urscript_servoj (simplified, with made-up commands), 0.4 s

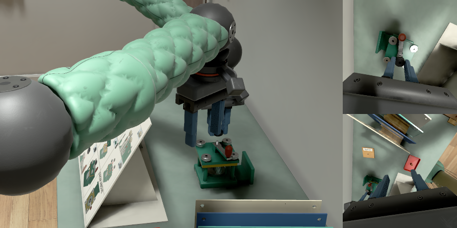R joints 99 37 -99 101 -84 85 113, 789 -111 312, 0 0 -100, -77 -64 0, 58. L joints 91 37 -106 88 90 -75 152, 872 198 146, 0 0 -100, -98 -21 0, 25. Torso joints 748. Camera 646 -1041 845, 8 88 -46, 100 -7 2
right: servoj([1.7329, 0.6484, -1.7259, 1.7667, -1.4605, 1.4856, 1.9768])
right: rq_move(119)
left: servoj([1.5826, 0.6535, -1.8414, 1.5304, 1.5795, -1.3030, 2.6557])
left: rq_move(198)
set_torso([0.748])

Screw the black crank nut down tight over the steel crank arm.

right: servoj([1.7334, 0.6491, -1.7258, 1.7687, -1.4607, 1.4856, 1.9781])
left: servoj([1.5744, 0.6535, -1.8415, 1.5292, 1.5733, -1.2966, 2.6553])
left: rq_move(221)
